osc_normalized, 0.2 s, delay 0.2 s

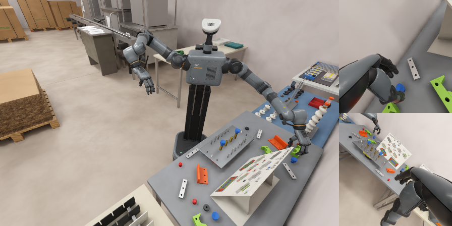R 452 -380 406, 1 0 -100, 58 82 1, 96, tips 17 -13 122, 29 106 123, 6 107 125, -18 107 121. L 549 599 117, 0 -1 -100, -92 -39 1, 48, tips 17 -14 124, 26 -79 125, 6 -79 125, -13 -40 66. Base. Camera 1324 -111 898, -79 -10 -61, -15 99 2

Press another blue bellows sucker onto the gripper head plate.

[0.000, 0.000, 0.000, 0.000, 0.000, 0.000, -1.00, 0.000, 0.000, 0.000, 0.000, 0.000, 0.000, 0.000, 0.000, 0.000, 0.000, 0.000, 0.000, 0.016, 0.049, -0.129, 0.010, -0.011, 0.063, -0.01, 0.000, 0.000, 0.000, 0.000, 0.000, 0.000, 0.000, 0.000, 0.000, 0.000, 0.000, 0.000, 0.000, 0.000, 0.000]
